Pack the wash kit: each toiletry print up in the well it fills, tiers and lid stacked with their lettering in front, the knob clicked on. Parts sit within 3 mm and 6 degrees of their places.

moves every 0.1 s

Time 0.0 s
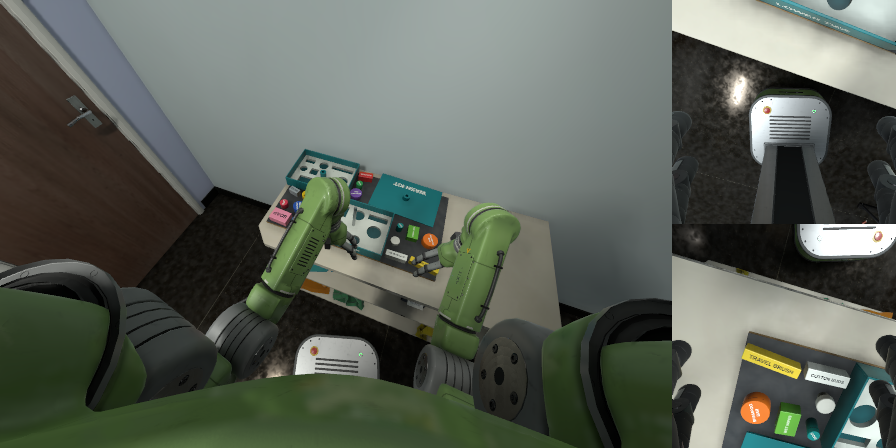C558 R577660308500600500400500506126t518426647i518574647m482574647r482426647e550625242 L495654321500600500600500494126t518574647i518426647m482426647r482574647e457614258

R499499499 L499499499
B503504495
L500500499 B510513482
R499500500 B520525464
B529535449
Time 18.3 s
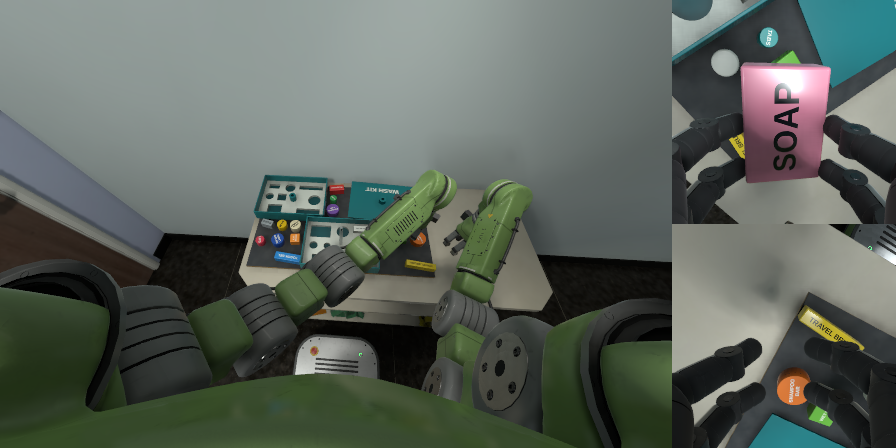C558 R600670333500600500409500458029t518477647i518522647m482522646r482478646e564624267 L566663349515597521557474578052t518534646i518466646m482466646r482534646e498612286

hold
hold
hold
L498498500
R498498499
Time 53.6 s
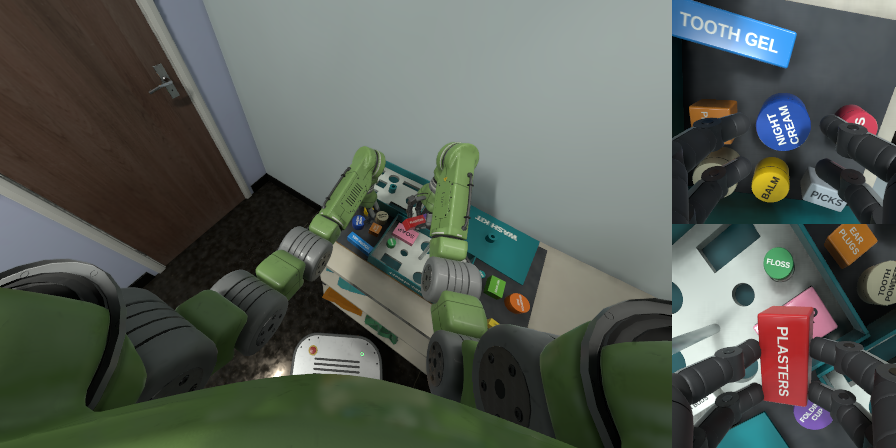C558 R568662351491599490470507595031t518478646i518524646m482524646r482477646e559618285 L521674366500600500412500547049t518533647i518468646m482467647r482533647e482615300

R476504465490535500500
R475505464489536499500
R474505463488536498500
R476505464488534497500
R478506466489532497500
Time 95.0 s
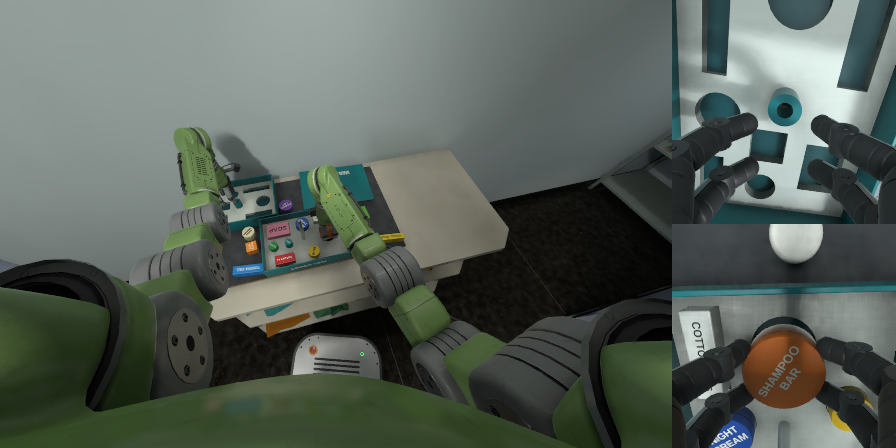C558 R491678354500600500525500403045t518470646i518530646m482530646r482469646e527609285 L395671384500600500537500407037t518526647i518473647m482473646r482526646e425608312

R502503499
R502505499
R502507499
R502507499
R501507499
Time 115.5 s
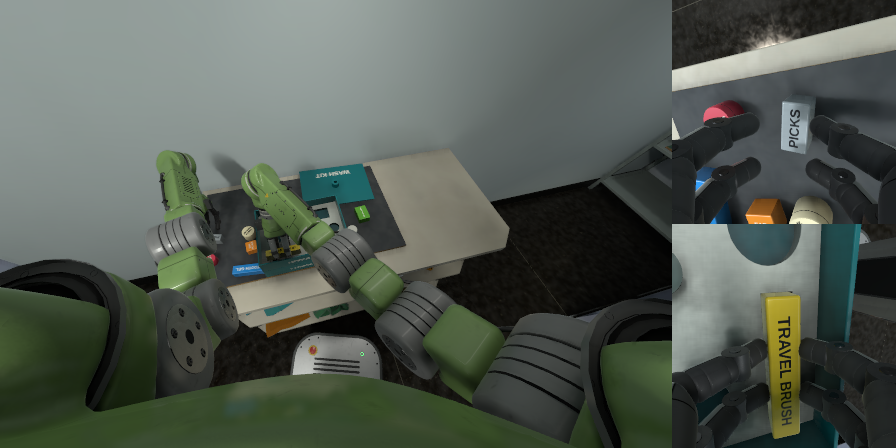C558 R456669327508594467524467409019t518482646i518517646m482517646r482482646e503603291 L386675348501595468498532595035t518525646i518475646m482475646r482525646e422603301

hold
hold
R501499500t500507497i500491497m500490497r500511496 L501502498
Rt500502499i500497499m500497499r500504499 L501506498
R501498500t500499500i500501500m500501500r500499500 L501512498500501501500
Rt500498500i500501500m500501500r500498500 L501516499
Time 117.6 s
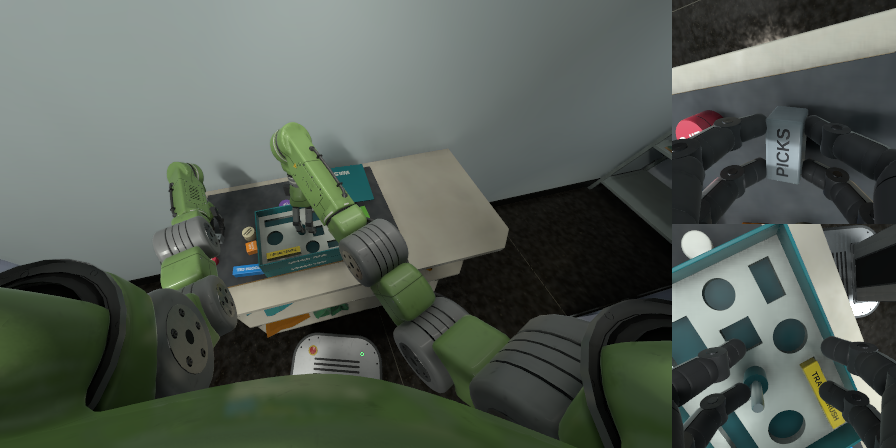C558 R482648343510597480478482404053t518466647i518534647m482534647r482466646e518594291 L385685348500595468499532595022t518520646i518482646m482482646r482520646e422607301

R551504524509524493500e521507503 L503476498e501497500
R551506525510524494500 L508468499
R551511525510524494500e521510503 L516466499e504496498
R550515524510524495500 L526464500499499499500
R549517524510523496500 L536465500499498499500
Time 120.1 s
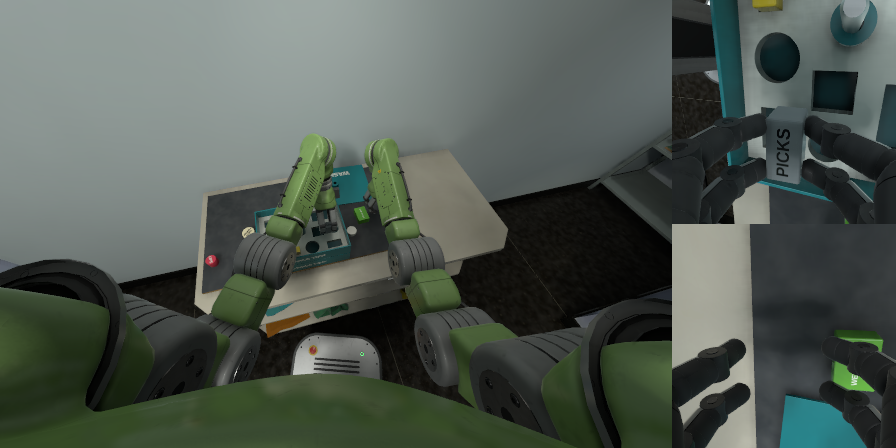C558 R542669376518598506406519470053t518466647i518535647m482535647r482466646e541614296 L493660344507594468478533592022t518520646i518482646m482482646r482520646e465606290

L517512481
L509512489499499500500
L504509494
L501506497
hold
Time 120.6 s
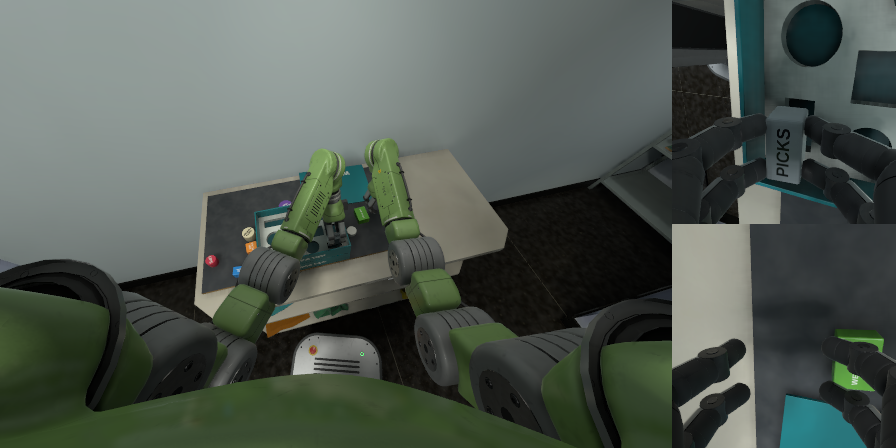C558 R542670375518598506406519470053t518466647i518535647m482535647r482466646e541614295 L498665338508594467476534591022t518520646i518482646m482482646r482520646e466612286

L499500499m500512496
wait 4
R499499499 L499500499
L498500499
R499500499
hold
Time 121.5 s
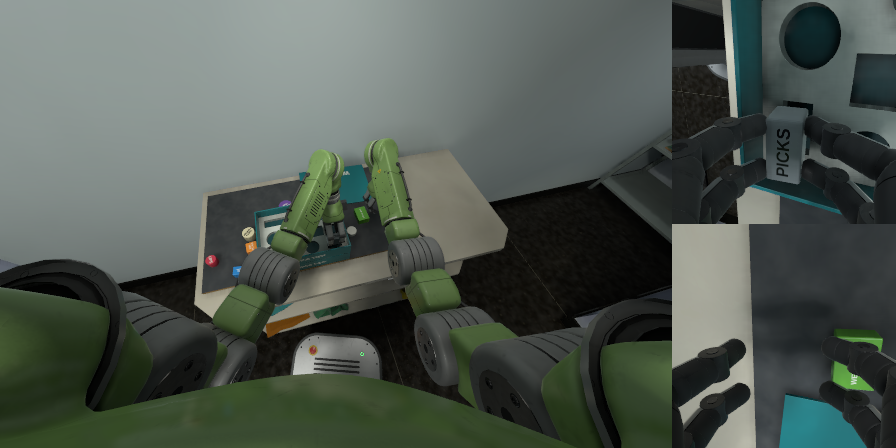C558 R542670376518598506406519470053t518466647i518535647m482535647r482466646e541614295 L497666338508594467476534591022t518520646i518482646m482482646r482520646e466612286

R499499499
hold
L500500499
L500501499
L500503499
L500505499e500502501
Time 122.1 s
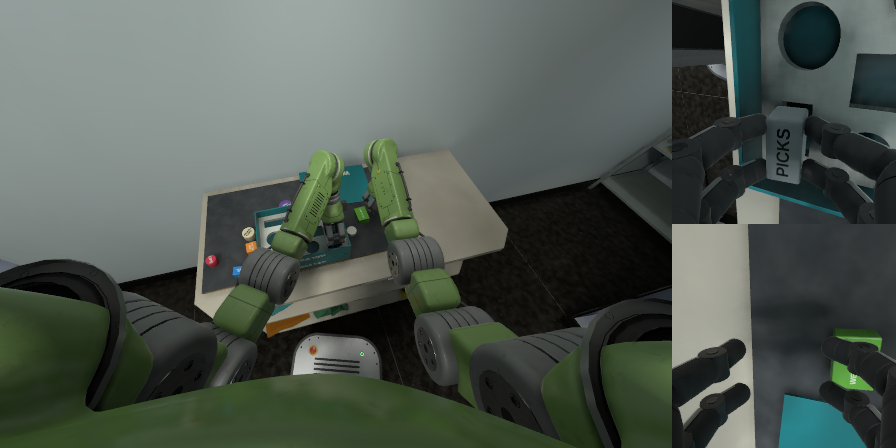C558 R541670376518598506406519470053t518466647i518535647m482535647r482466646e541614295 L497667338508594467476534591022t518520646i518482646m482482646r482520646e466613286

L500506500e500501501
L500506499e500501501
L500506499500499499500e500501501
L500505499e500500501
R500499499 L499504500501500500500e500500501
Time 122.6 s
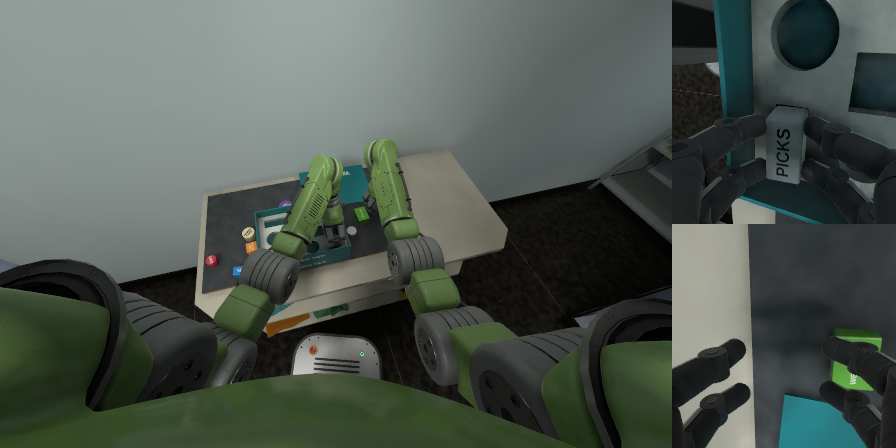C558 R541670376518598506406519470053t518466647i518535647m482535647r482466646e541614295 L498671338509594467476534591022t518520646i518482646m482482646r482520646e465614286

L499503500e500501501
Le500501502
hold
hold
L500499500500500500500t500495499i500506499m500506499r500493498
Lt500501500i500501500m500501500r500500501
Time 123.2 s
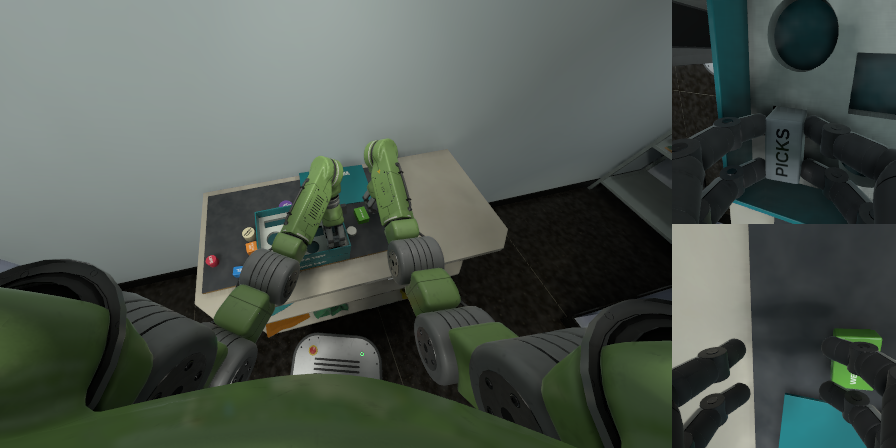C558 R541670376518598506406519470053t518466647i518535647m482535647r482466646e541614296 L498671339509594467476534591022t518520646i518481646m482481646r482520646e466614286

L499498500i500499500m500499500r500501500
L499498500t500502500i500499500m500499500r500502500
L500497500i500498499m500499499
L500495500
L500489500i500499500m500499500
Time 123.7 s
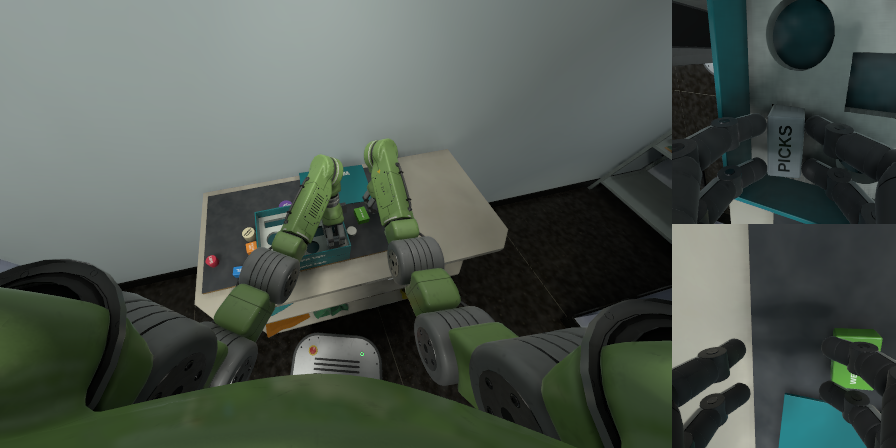C558 R542670376518598506406519470053t518466647i518535647m482535647r482466646e541614295 L497670339509594467476534591027t518522646i518479646m482480646r482522646e466613287

R499499499 L499483501i500498500m500498500
R495501499 L497476502t500501500i500498501m500497501r500501500
R488503500 L494472503501498501500r500502500
R478507501 L485473506502496502500t500502501i500498501m500498501
R470510501500501500500 L476476509503494503500
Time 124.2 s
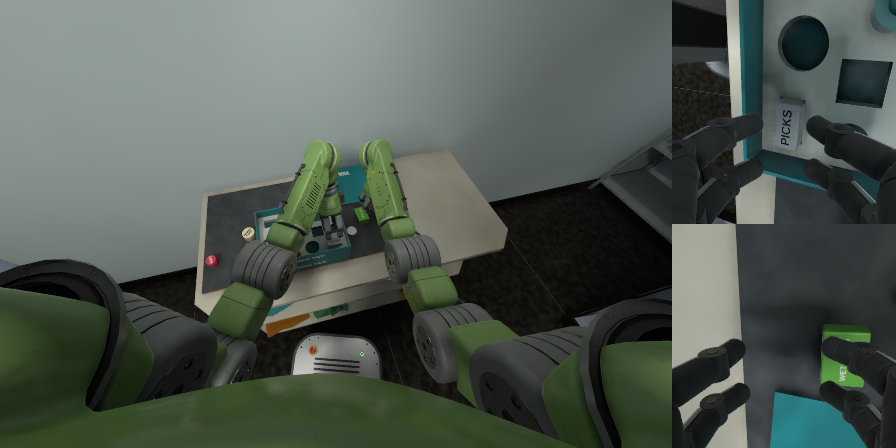C558 R536672376518598506406519470053t518466647i518535647m482535647r482466646e539614296 L494659341508595469473532591030t518523646i518477646m482477646r482523646e464605287

R468511501e491500505 L466480514504492504500m500499500e489476502
R471511501e486500507 L458483517505489505500
R480509500e490499505 L453487518506487505500
R490507499e495499503 L451490516507487505500
R497502499501500500500 L451493511507488505500
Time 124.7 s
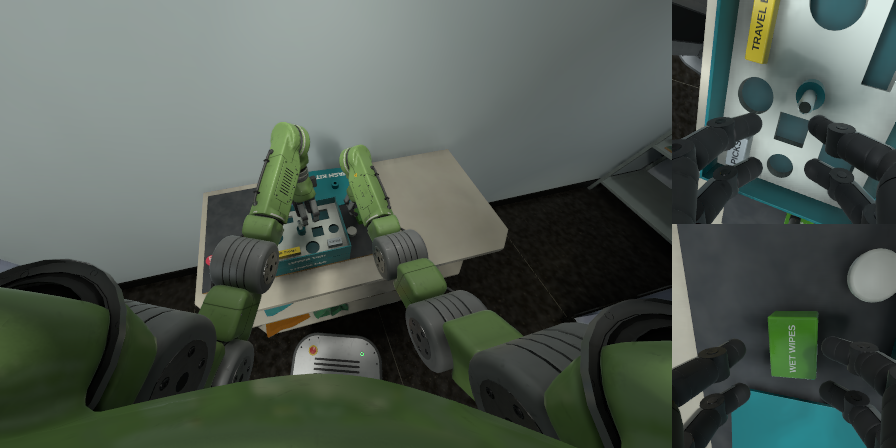C558 R525677377519598505406519471053t518466647i518535647m482535647r482466646e534614299 L473651350506598480453521586032t518524647i518476647m482476647r482524646e457599286

L452497503507488505500
R501499498 L450503494507487504500
Re500499501 L449507488507487504500e485522479
Re500498501 L450510484507488504500e487525478
L453510484506489503500
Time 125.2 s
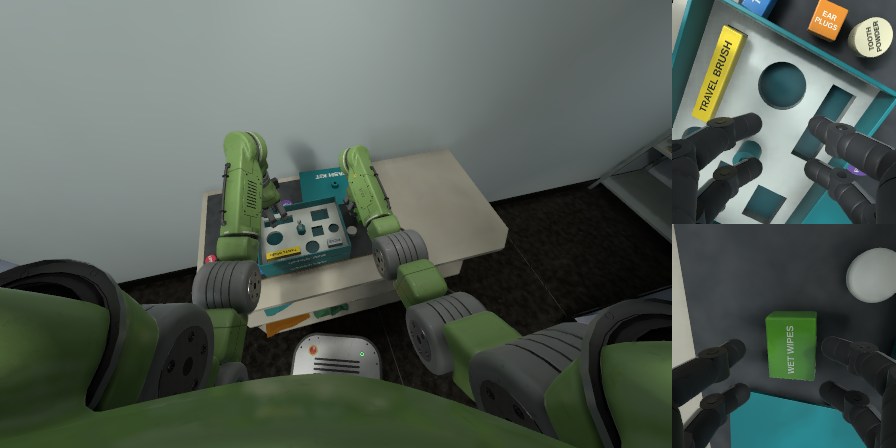C558 R524676377519598506406520471053t518466647i518535647m482535647r482466646e534613298 L446652348503600494434506575032t518524647i518476647m482476647r482524646e449606277

L461510487505490503500
L471510490504492502500
L482508493502495502500
L492505496501498501500
L498502498
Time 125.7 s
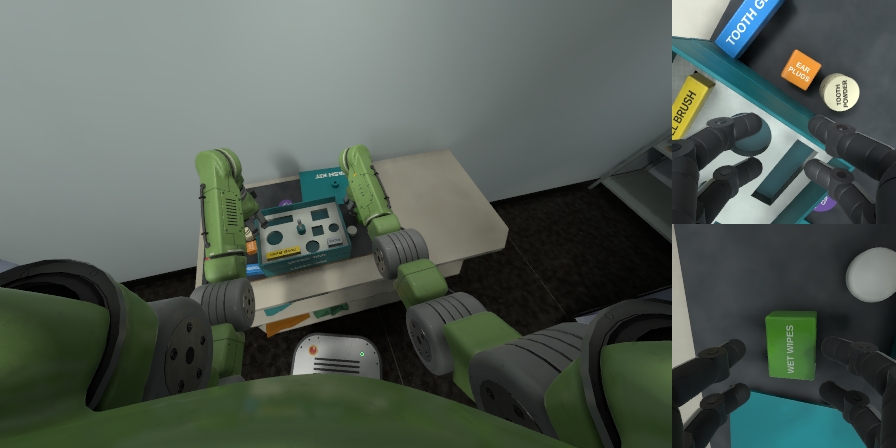C558 R524676377519598506406520471053t518466647i518535647m482535647r482466646e534612299 L432656344500600500425500566032t518524647i518476647m482476647r482524646e447612270

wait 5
L501499499
hold
hold
R501503499 L501499499
R501507499
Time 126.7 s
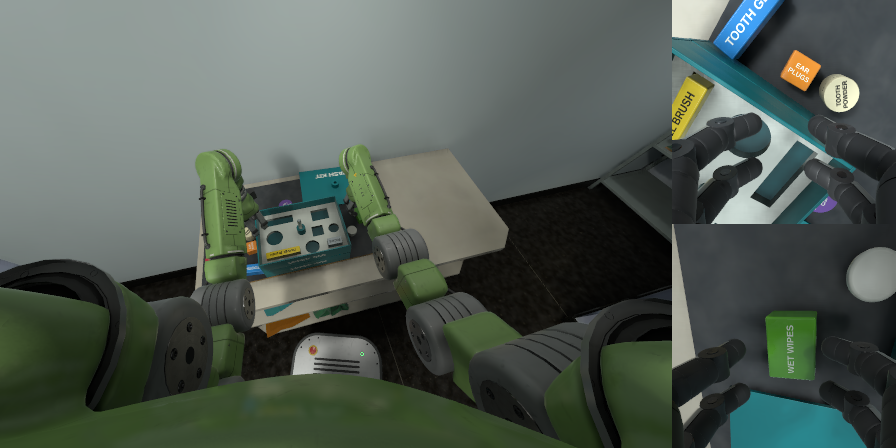C558 R524677377519598506406520471053t518466647i518535647m482535647r482466646e534613299 L432656344500600500425500566032t518524647i518476647m482476647r482524646e447612270

R501513498
R501516498500499500500 L501499499
R501518498
R501515499t500503500i500497500m500497500r500502500
R501510499t500506500i500495500m500495500r500505500
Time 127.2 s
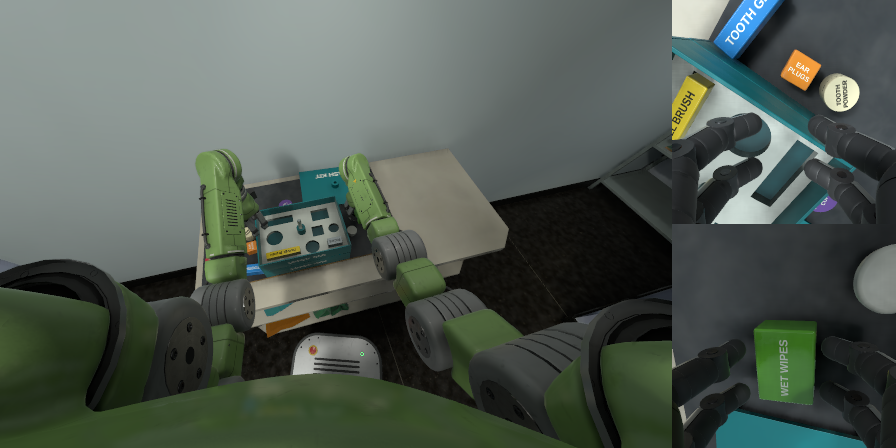C558 R525685377519598506407520470052t518466647i518534647m482534647r482466646e533614299 L432656344500600500425500566032t518524647i518476647m482476647r482524646e447612270

R500505499
Rt500506500i500495500m500495500r500505500
Rt500501500i500495500m500495500r500505500
Rt500503499i500497500m500498500r500502500
Rt500507498i500492498m500492498r500508498
Rt500511497i500486497m500487497r500513497
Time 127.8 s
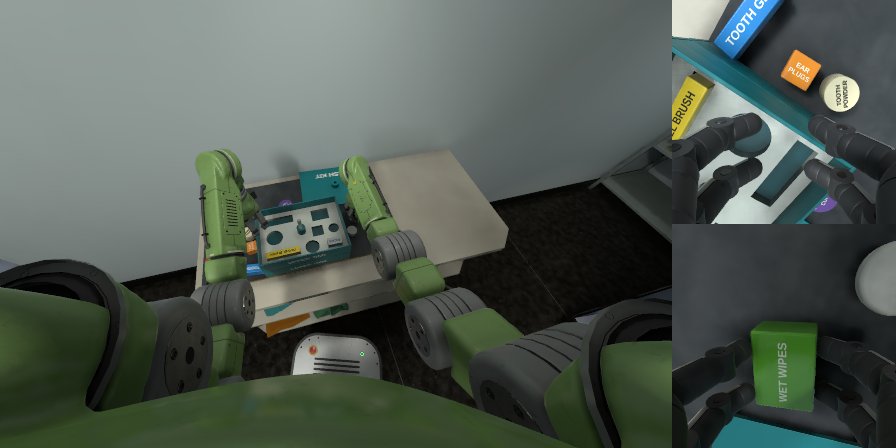C558 R525686377519598506407520470042t518471647i518530647m482529646r482471646e533615299 L432656344500600500425500566032t518524647i518476647m482476647r482524646e447612270

Rt500512497i500484496m500484496r500516496
Rm500485496r500515496
hold
R502496498
R504492496500498500500
R510485493500495500500
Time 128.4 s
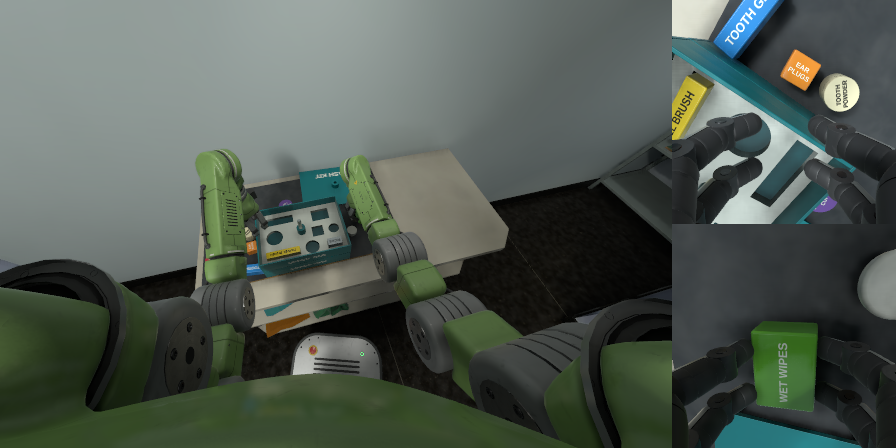C558 R526684376519598506407520468041t518472647i518529647m482529646r482471646e534615298 L432656344500600500425500566032t518524647i518476647m482476647r482524646e447612270

R518479488500491500500
R527473483500486500500
R533471478500481500500
R538470475501478500500
R541470474501477500500
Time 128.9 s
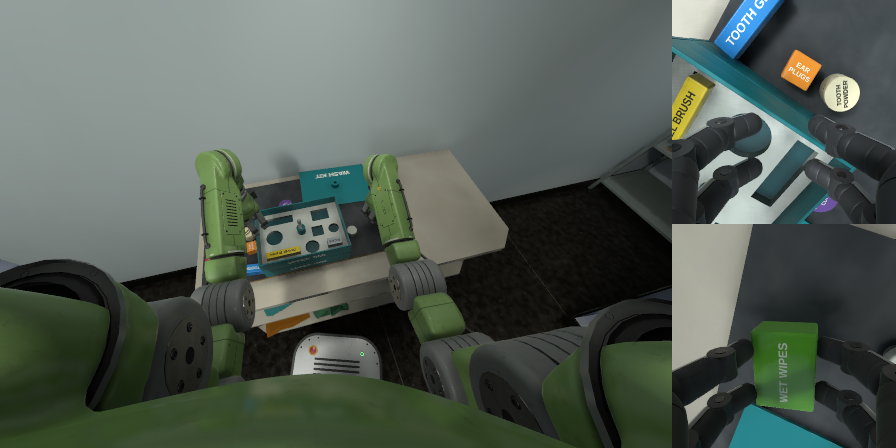C558 R541671366515598513421520442041t518472647i518529647m482529646r482471646e542620284 L432656344500600500425500566032t518524647i518476647m482476647r482524646e446612270

R541470474500477499500
R540471474500478498500
R540471474501478498500
R539472475501478498500
R535474477501480497500
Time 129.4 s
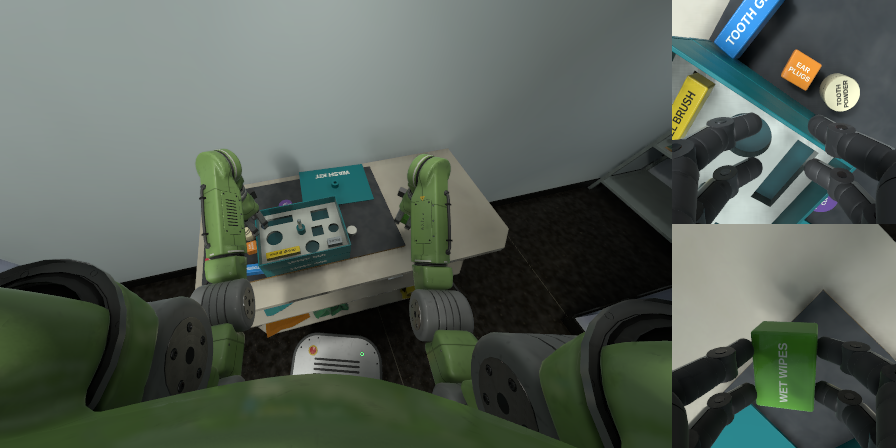C558 R561656354510597521450523416041t518472647i518529647m482529646r482471646e551619269 L432656344500600500425500566032t518524647i518476647m482476647r482524646e446612270

R530478481501484497500
R521485486501488498500
R513491492500493499500
R506495496500497499500
hold
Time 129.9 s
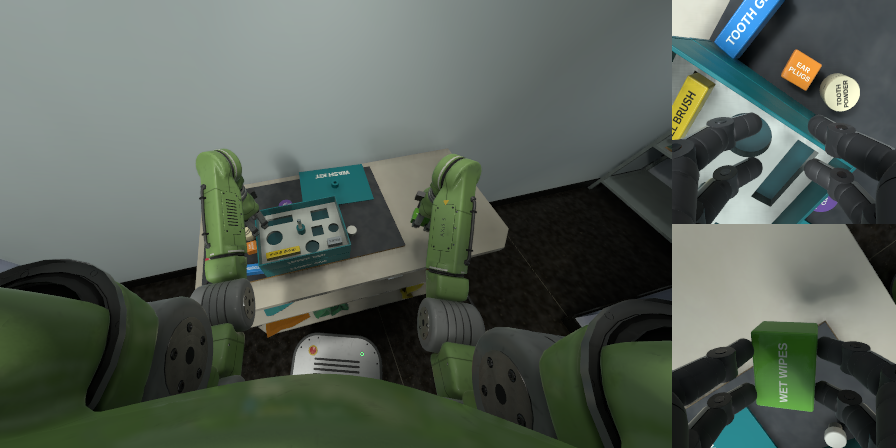C558 R569650349509597524464525410041t518472647i518529647m482529646r482471646e553617263 L432656344500600500425500566032t518524647i518476647m482476647r482524646e446612271

hold
hold
B500500501
B500500507
B500500518
B500499532
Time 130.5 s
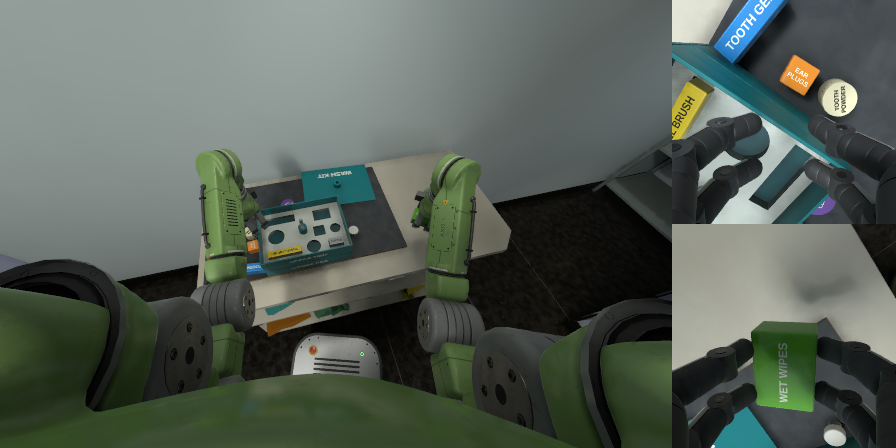C558 R569650349510597523464525410041t518472647i518529647m482529646r482471646e553617263 L432656344500600500425500566032t518524647i518476647m482476647r482524646e446612270

B500499546
B500499557
B500499565
B500499572
B500499577
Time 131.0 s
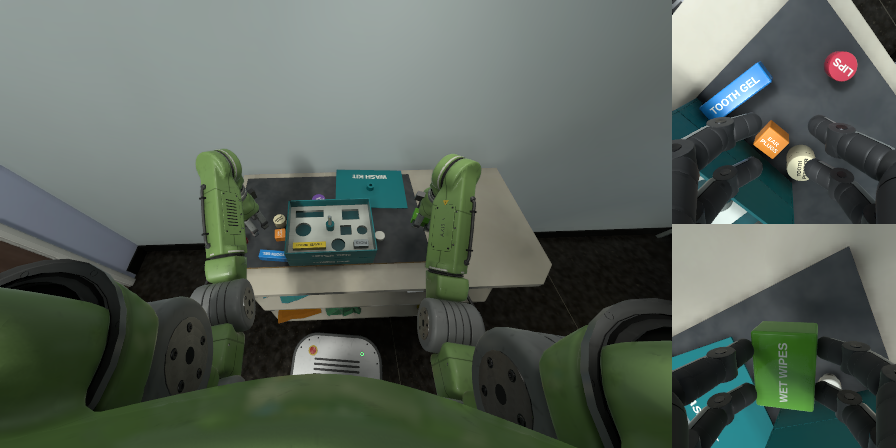C558 R569650349510597523464525410041t518472647i518529647m482529646r482471646e553617263 L432656344500600500425500566032t518524647i518476647m482476647r482524646e446612270

B500499578
B500498576
B500498573
B500499568
B500499559
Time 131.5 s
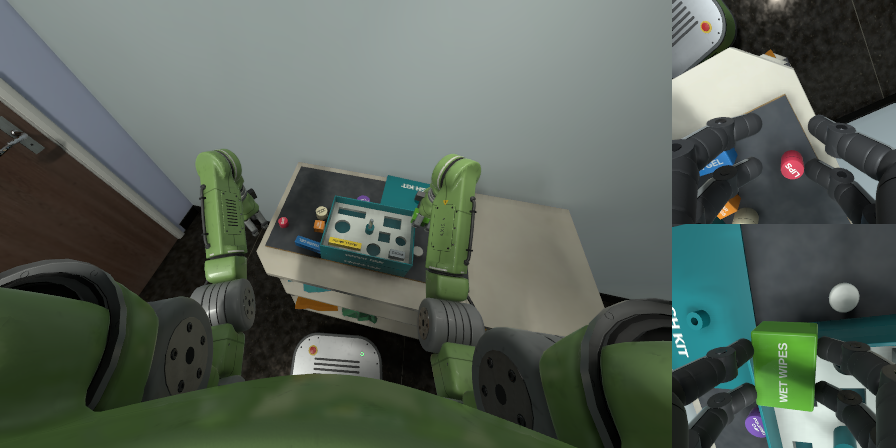C558 R569650349510597523464525410041t518472647i518529647m482529646r482471646e553617263 L432656344500600500425500566032t518524647i518476647m482476647r482524646e446612270

B500499548
B500499537
B501500524
hold
hold
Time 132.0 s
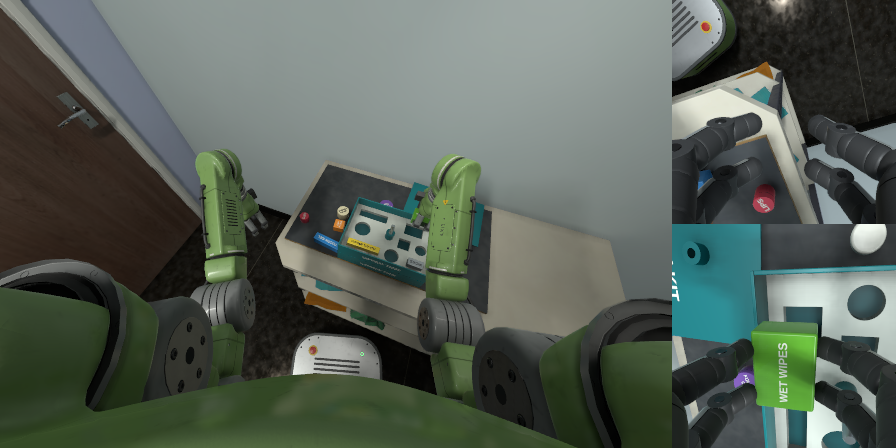C558 R569650349510597523464525410041t518472647i518529647m482529646r482471646e553617263 L432656344500600500425500566032t518524647i518476647m482476647r482524646e447612271

hold
hold
hold
hold
hold
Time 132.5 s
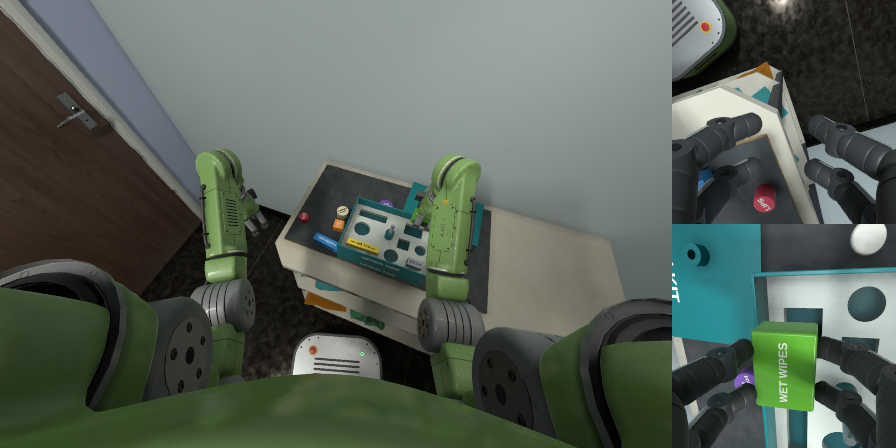C558 R569650349510597523464525410041t518472647i518529647m482529646r482471646e553617263 L432656344500600500425500566032t518524647i518476647m482476647r482524646e446612270

hold
R500504499 L507501499501504500500t501503500i500496500m500497500r500503500
R500509499 L515504499502510499500
R499517499 L527508498504518499500m500497500
R499523498 L539511498505525498500t500501500
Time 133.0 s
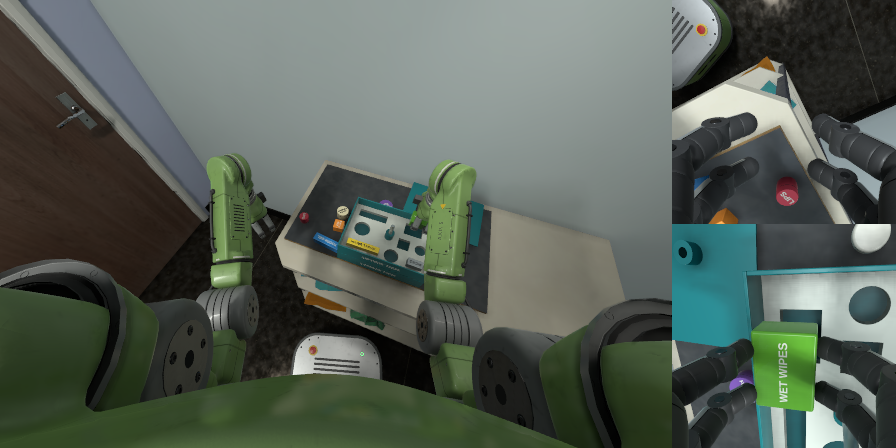C558 R569656349510597523464525410041t518472647i518529647m482529646r482471646e553619262 L440659344501600504439498579038t519527647i518473647m482473647r482527646e448614268

R499525498 L550514498507533498500
R499523499501499500500 L556517499508537499500
R500517499 L558517499509538500500
R500509499 L557517498510538500500
L557517498510538501500
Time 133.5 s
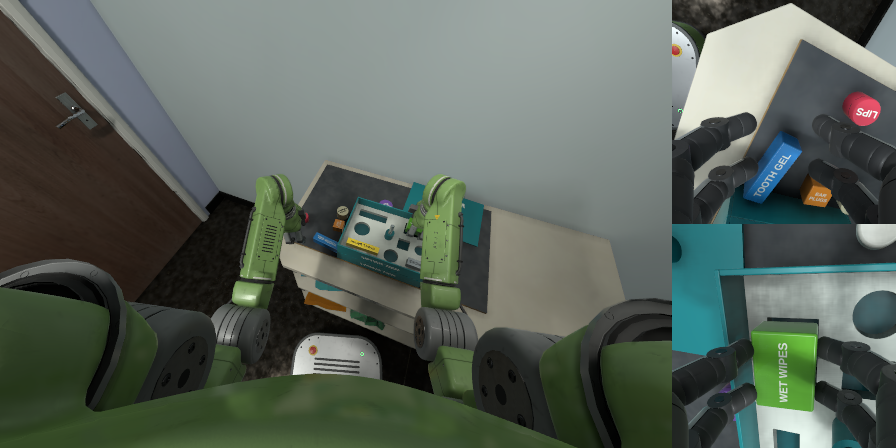C558 R569665349510597524465526410041t518472647i518529647m482529646r482471646e552624260 L469668344508599515501484599039t519527647i518472647m482473647r482527646e453621261

L556518498510537502500
L548517499510531502500
L538515499508525502500
L524511500506516501500
L512507500503508500500
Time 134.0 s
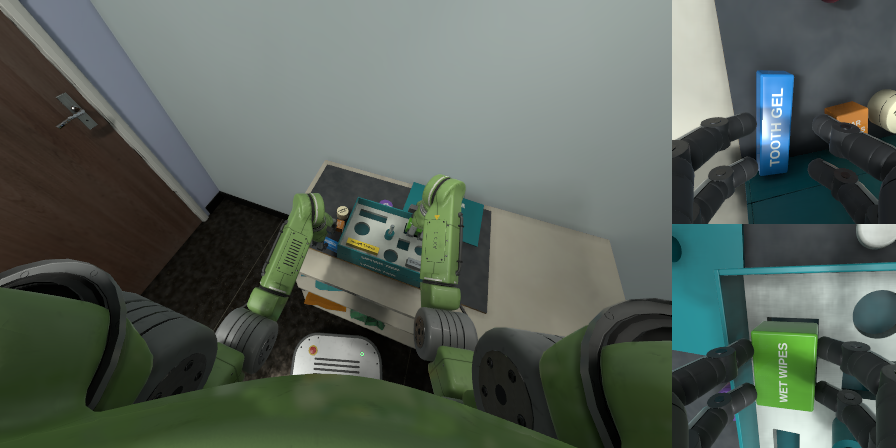C558 R568665349510597524465526410041t518472647i518529647m482529646r482471646e552624260 L489676345512596524544473586039t519527647i518472647m482473647r482527646e455625258

L504503499
hold
hold
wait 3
L498500500501501500500
hold
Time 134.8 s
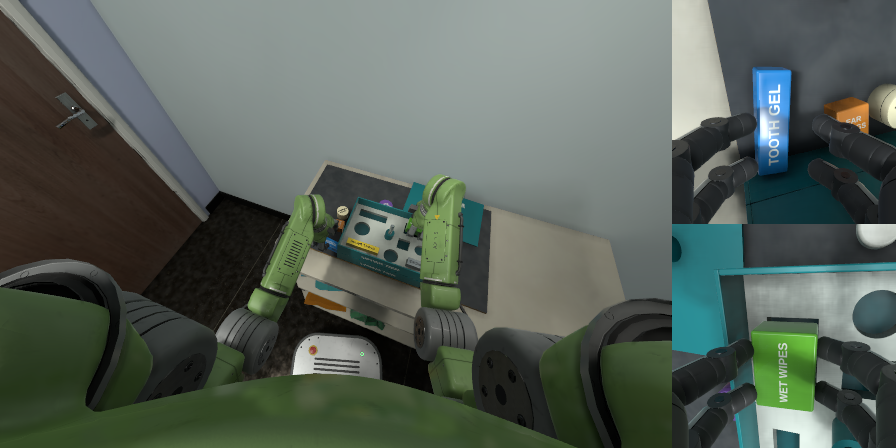C558 R569665349509597524465526410041t518472647i518529647m482529646r482471646e552624260 L490676345513596524545473585039t519527647i518472647m482473647r482527646e455625258

L499500499500500500500
hold
hold
R500501499500500501500i500484495r500514497
R500502500
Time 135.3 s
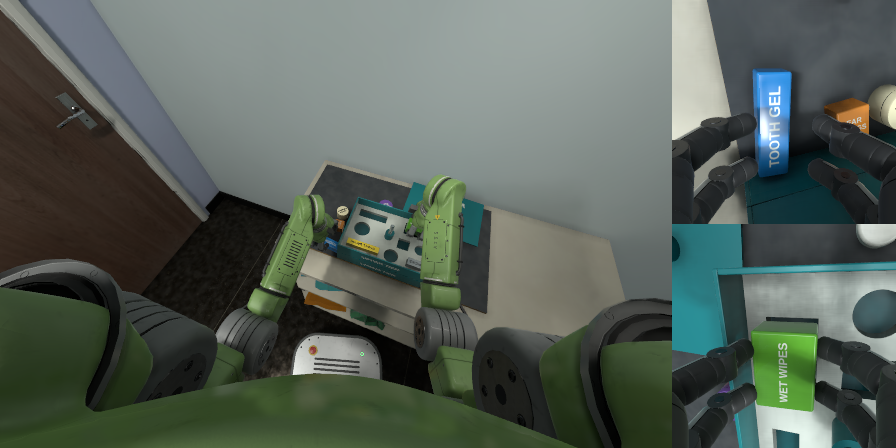C558 R569665349509597524465525410041t518472647i518529647m482529646r482471646e552624260 L490676345513596524545473585039t519527647i518472647m482473647r482527646e455625258

R500504500
R499505500501500501500
R499506499
R499506499501500500500
R500506499
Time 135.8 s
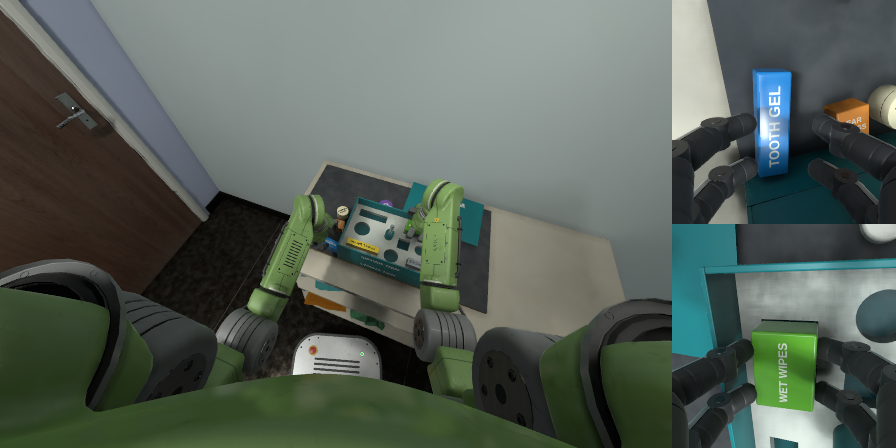C558 R568669349508597525465526410041t518472647i518529646m482529646r482471646e552625260 L490676345513596524545473585039t519527647i518472647m482473647r482527646e455625258

R500505499
R499503498
R499502498
hold
hold
hold
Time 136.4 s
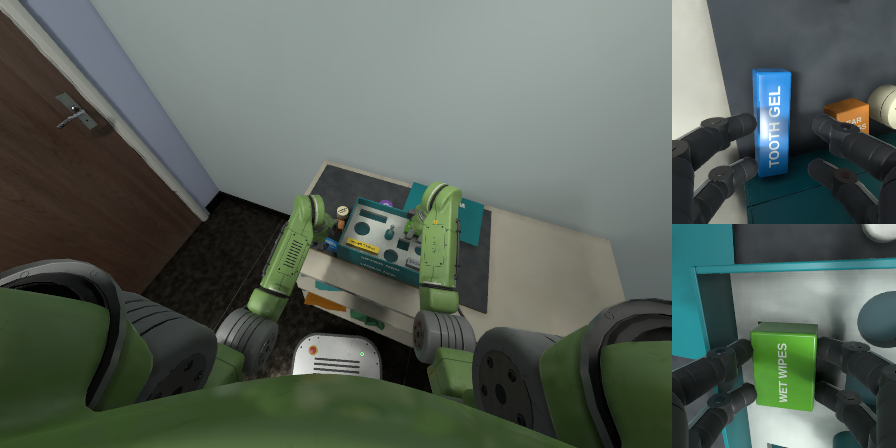C558 R568670349508596525465526410041t518472647i518529646m482529646r482471646e552626259 L490676345513596524545473585039t519527647i518472647m482473647r482527646e455625258

Rt500505498i500492498m500492498r500507498 L500502499
R499498498t500501500i500500501m500499500r500501500 L500506499
Rt500499500i500501500m500501500r500499500 L500512498
Rt500499500i500502500m500502500r500499500 L500517498
R500496498t500498500i500502500m500502500r500498500 L500518499
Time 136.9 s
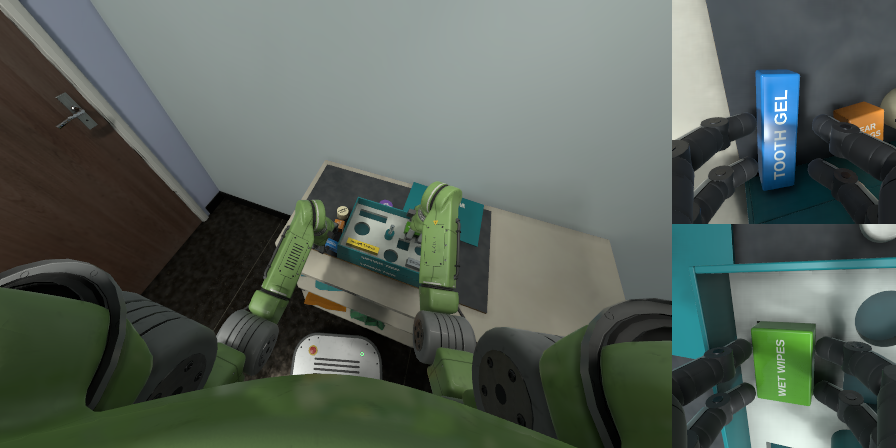C558 R568670349508597525465526410045t518470647i518530647m482530647r482470646e552626259 L490682345513596524545473585039t519527647i518472647m482473647r482527646e455627258

R500493499t500498500i500502500 L500516499t500497500i500503500m500503500r500498500e500502499
R501489502499497500500i500501500e500498501 L500510499t500494500i500505500m500505500r500496500e500499499
R503484507498492499500t500498500i500502500m500503500r500498500 L499506499i500505500
R509480518495485498500t500496500i500503500m500504500r500496500 Lt500494500i500505500m500505500r500496500
R514479529492478497500i500503500 Lt500500499i500505500m500505500r500496500
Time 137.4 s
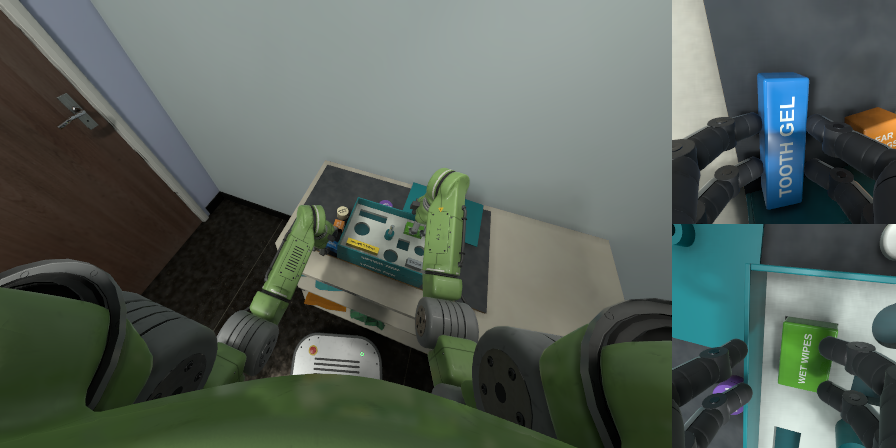C558 R571663355506598521480522405051t518466647i518533647m482534647r482467646e554623265 L490687345513596524545473585029t519522647i518477647m482477647r482523646e455628258

R519483540490470497500t500498500 Lt500498499i500502500m500501500r500499500
R522491546489464497500 Lt500494498i500506498m500506498r500495499
R522502547490463498500 Li500506498r500493498
R521511543492465499500 Lm500506498
R518516537493470501500 Li500507498
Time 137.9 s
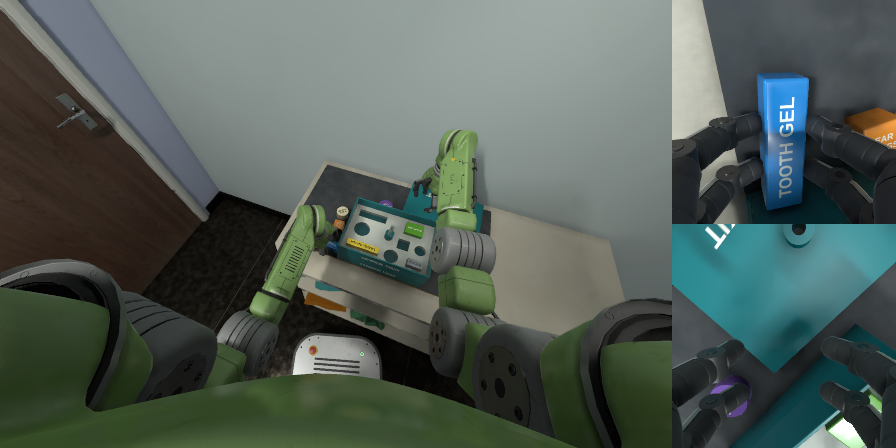C558 R581663377501600504540503408054t518465647i518535647m482535647r482465646e562605296 L490687344513596524545473585028t519522647i518478647m482478646r482522646e455628257

R515517530495475501500
R509514520498483501500
R504510510500491500500
R501505503 L500496499
R500501500501499500500 L500492499
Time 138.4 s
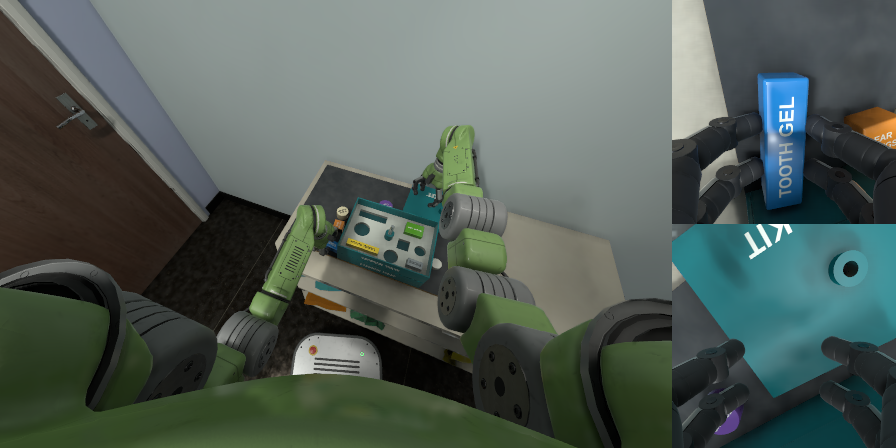C558 R585669384499600500559500419054t518465647i518535647m482535647r482465646e567596310 L490686344513596524545473585027t519521647i518478647m482478646r482522646e455628257

L499484499
L499477499
L500468499
L500463499
L499460500
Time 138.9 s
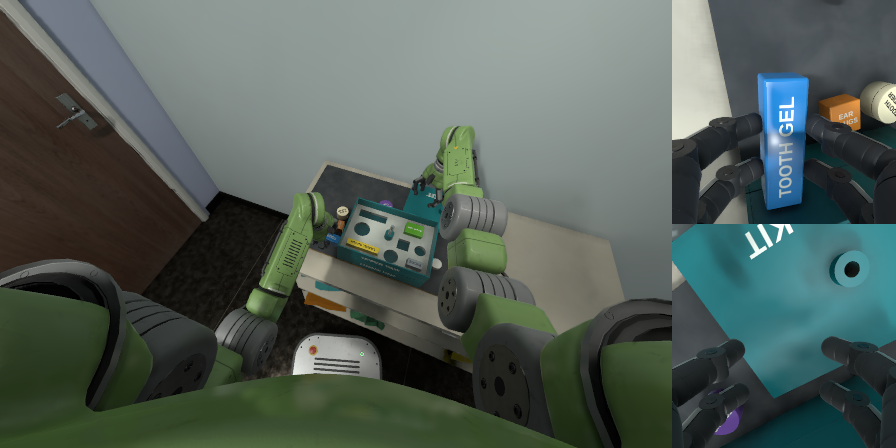C558 R585669384499600500559500419054t518465647i518535647m482535647r482465646e567596310 L490671344513596525545472585027t519521647i518478647m482478646r482522646e455624257

L499462499
L503464500
L507466503
L517472508501499499500
L528479512501497499500
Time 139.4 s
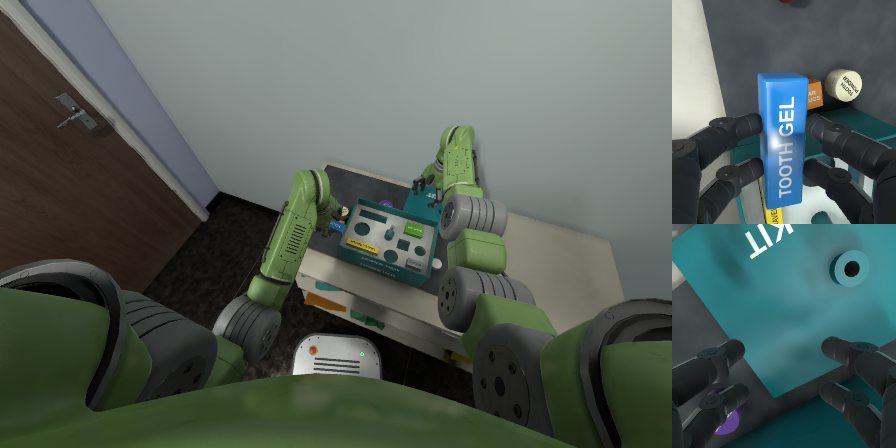C558 R585669384499600500559501419054t518465647i518535647m482535647r482465646e567596310 L495654347513596525544471585027t519521647i518478647m482478646r482522646e457618262

L539487517501496500500
L546494520502496499500
L550500522502497499500
L551504521502497499500
L547508520503496498500
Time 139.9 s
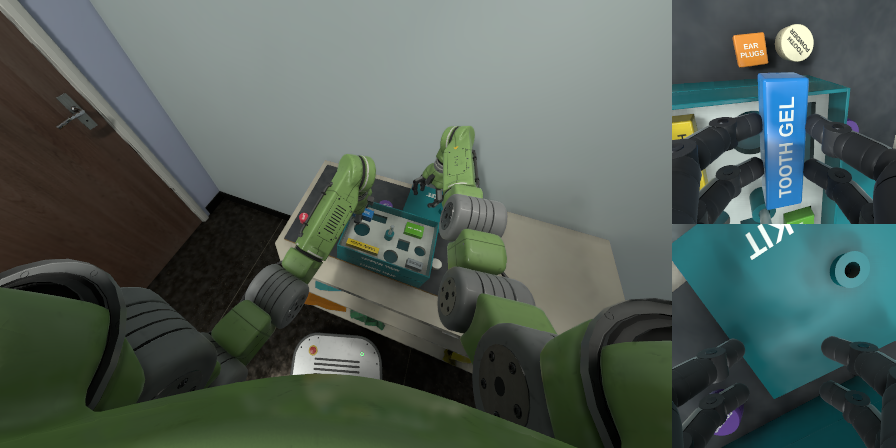C558 R585669384499600500559501419054t518465647i518535647m482535647r482465646e567596309 L520654358511595528538470587027t519521647i518478647m482478646r482522646e470615277

L542512518503496498500
L533515514
L523517510502499498500
L512517505501499498500
L504516501
